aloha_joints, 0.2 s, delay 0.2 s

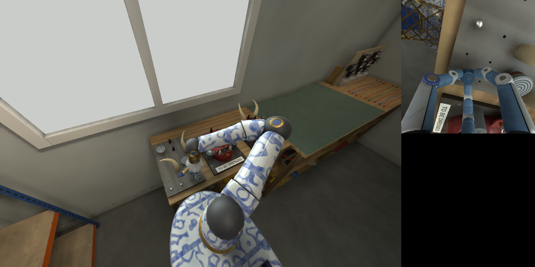R joints -105 -66 -99 142 -82 66 77, 343 -39 899, 1 0 -100, 97 -23 1, 23, tips 0 -19 146, 18 10 146, -16 9 146. Torso joints 585. Base. Camera 10 112 1611, 60 -34 -72, -49 -87 0
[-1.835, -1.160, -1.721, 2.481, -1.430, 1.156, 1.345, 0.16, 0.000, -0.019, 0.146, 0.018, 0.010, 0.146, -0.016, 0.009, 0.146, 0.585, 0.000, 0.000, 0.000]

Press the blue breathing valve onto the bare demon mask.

[-1.608, -1.138, -1.573, 2.377, -1.271, 1.255, 0.973, 0.06, 0.000, -0.012, 0.143, 0.010, 0.005, 0.142, -0.007, 0.004, 0.142, 0.587, 0.000, 0.000, 0.000]
